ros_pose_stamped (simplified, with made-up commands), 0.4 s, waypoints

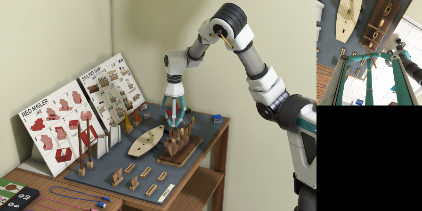R 256 -554 188, 1 0 -100, -48 88 0, 1, tips 0 -3 198, 9 6 199, -5 3 197. Base. Camera 1321 961 1118, -50 -76 -41, -84 54 1
pose: {position: {x: 0.2555, y: -0.5545, z: 0.1877}, orientation: {x: -0.246, y: 0.969, z: -0.001, w: 0.008}}
gripper: {position: 0.0006}
thumb: {thumb_x: 0.0000, thumb_y: -0.0028, thumb_z: 0.1980}
index: {index_x: 0.0090, index_y: 0.0063, index_z: 0.1986}
middle: {middle_x: -0.0054, middle_y: 0.0033, middle_z: 0.1966}
base: {forward: 0.0000, left: 0.0000, turn_left: 0.000}

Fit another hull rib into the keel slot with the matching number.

pose: {position: {x: 0.1401, y: -0.6344, z: 0.1812}, orientation: {x: -0.519, y: 0.855, z: -0.001, w: 0.005}}
gripper: {position: 0.0051}
thumb: {thumb_x: 0.0000, thumb_y: 0.0096, thumb_z: 0.1930}
index: {index_x: -0.0081, index_y: -0.0056, index_z: 0.1907}
middle: {middle_x: 0.0066, middle_y: -0.0035, middle_z: 0.1908}
base: {forward: 0.0000, left: -0.0001, turn_left: 0.000}
